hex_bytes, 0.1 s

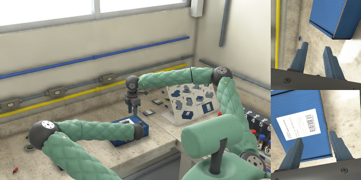R -11 934 1547, 0 100 0, 52 1 -85, 50. L -88 964 1405, -46 47 75, 25 88 -40, 30. Base. Camera 1121, 0 45 89, 100 -1 0

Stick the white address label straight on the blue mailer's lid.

done
